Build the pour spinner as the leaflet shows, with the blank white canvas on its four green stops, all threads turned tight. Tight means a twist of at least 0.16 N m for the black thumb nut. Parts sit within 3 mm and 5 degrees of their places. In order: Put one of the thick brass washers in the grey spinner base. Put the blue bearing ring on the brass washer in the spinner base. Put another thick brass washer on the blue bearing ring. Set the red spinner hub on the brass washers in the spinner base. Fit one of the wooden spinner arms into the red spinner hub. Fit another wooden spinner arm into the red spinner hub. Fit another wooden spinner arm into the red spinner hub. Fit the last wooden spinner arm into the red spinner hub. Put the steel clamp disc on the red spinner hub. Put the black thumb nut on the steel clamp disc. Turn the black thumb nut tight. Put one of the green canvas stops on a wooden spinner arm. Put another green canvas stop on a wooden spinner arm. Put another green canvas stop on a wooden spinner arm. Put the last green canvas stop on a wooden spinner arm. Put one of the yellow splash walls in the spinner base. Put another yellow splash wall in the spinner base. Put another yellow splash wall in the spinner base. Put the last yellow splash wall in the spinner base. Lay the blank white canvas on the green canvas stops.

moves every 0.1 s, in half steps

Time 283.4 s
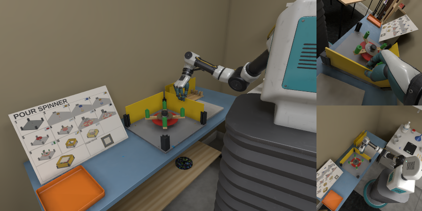C526 R532609502505599491425498434000t515538624i524553626m506554625r490543556l478542551e595571465

hold
Rt501508498i499495498m500498499
Rt501500500i500500501m500499500
Rt500498500i500502500m500502500
Rt500496500i500505500m500504500
Rt500493500i500507499m500508500r500499502l500499501
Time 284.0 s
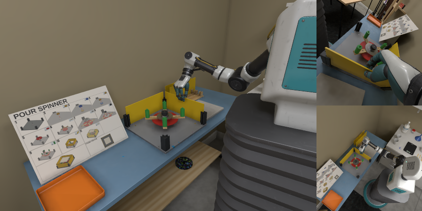C526 R532610502505599491425498434006t515535625i524556626m507556625r490543556l478542551e595571465

Ri500509499m500507500r500498504l501498505
Rt500498500i500505500m500504500r500499503l500499503
Rr500499506l501499506
R497484498l501499504
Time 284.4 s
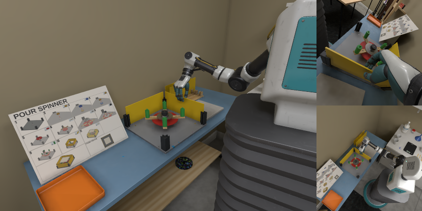C526 R532610502505599491425498434016t515531625i524562626m507562625r490541560l478540555e595571465

R496456499r500499505
R498442503500504500500r500500502l500500502
R502450511500514500500r500500502l500500501
R507468520499526502500l500500501
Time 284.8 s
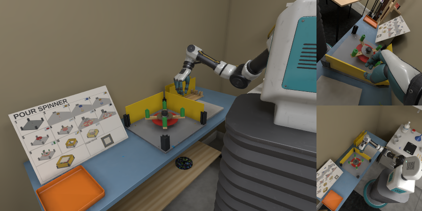C526 R532600503505600491422498437015t515532625i524562626m507562625r490541565l478539559e598568468

R511486525499532502500
R512498528500536503500
R512504528502538504500
R512506528502538504500
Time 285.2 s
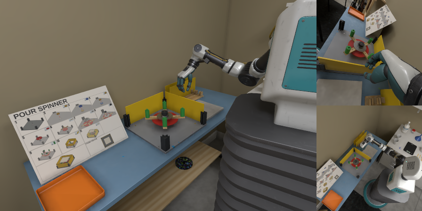C526 R536598510499600491408496462015t515532625i524562626m507562625r490541566l478539559e609566470

R512508528500536503500
R510508530500536503500
R510508527502536504500
R510508527502538504500
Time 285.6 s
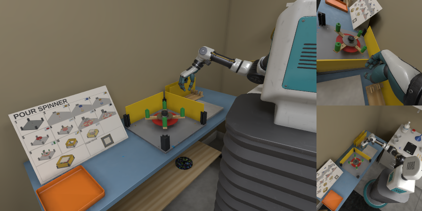C526 R539599515495600492401494485015t515532625i524562626m507562625r490541566l478539559e620564471

R510508527502538504500
R510508527503538502500
R510510527502538501500
R510510527502536501500
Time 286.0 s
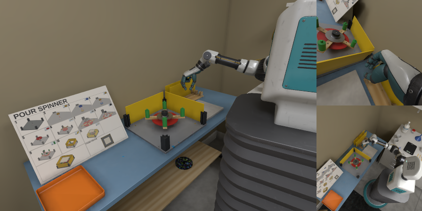C526 R542601523491599496402491517015t515532625i524562626m507562625r490541566l478539559e628562470

R510510527503536502500
R507508525503534502500
R506508522504532501500
R502506514503522500500
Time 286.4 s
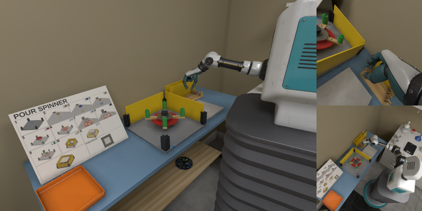C526 R545602528489599501409489540015t515532625i524562626m507562625r490541566l478539559e632562469

hold
R494502501500502500500
hold
hold
B499499501
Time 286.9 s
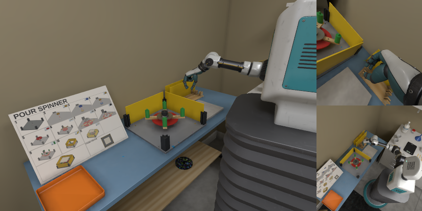C526 R545602529488599501410489542015t515532625i524562626m507562625r490541566l478539559e633563468

B496495506
B492489512
B489483519
B486479524
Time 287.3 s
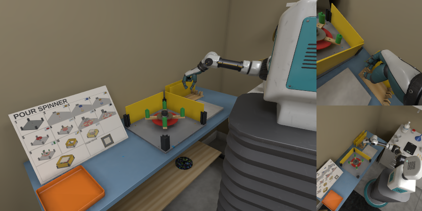C526 R544602529489599501408489539015t515532625i524562626m507562625r490541566l478539559e635562472

B483475528
B481472531
B480469533
B480468534
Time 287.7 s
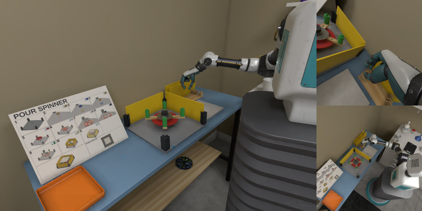C526 R541602531489599500405489530015t515532625i524562626m507562625r490541566l478539559e639560483

B480469533
B481472530
B484476527
R494496491 B486479523
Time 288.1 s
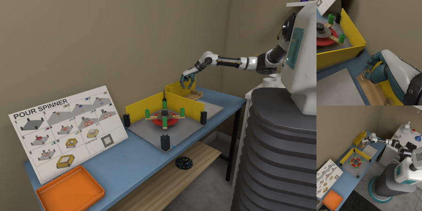C526 R540602533488599499403489521015t515532625i524562626m507562625r490541566l478539559e641561494

B490484518
B493490511
B497496505
hold
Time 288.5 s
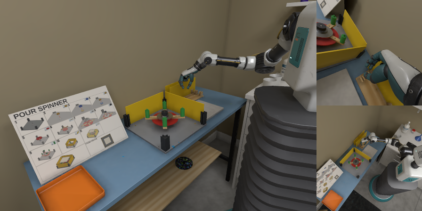C526 R539603534489599498402489517015t515532625i524562626m507562625r490541566l478539559e642561498

hold
hold
hold
hold
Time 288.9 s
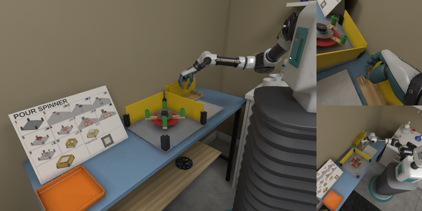C526 R539603533489599498402489517015t515532625i524562626m507562625r490541566l478539559e641561498

hold
hold
hold
R500492527502512501500
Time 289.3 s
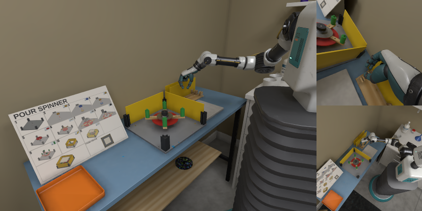C526 R539602533489599498402489517015t515532625i524562626m507562625r490541566l478539559e641561498

R502490558502526501500
R502486578503536502500
R502486583503538502500
R504486587504538501500
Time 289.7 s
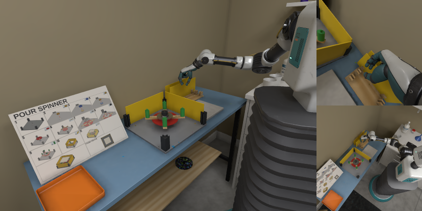C526 R539601549487599502409487539015t515532625i524562626m507562625r490541566l478539559e637561498

R504486587504538501500
R502488586506538502500
R502494583506538502500
R501510573504534501500
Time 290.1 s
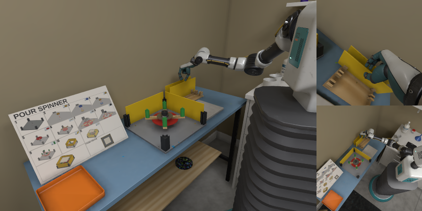C526 R540599568488599508423485562015t515532625i524562626m507562625r490541566l478539559e627562498

R502522556504526501500
R502516528503514500500
R501504508503506500500
hold
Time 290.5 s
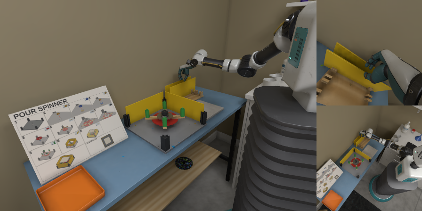C526 R540603576489599511431485571015t515532625i524562626m507562625r490541566l478539559e619563496

hold
hold
hold
R502494497
R505492496
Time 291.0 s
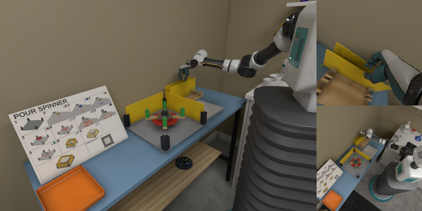C526 R540603576489599511431484571015t515532625i524562626m507562625r490541566l478539559e619563496

R505490496
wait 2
R502496497
hold
R501504496
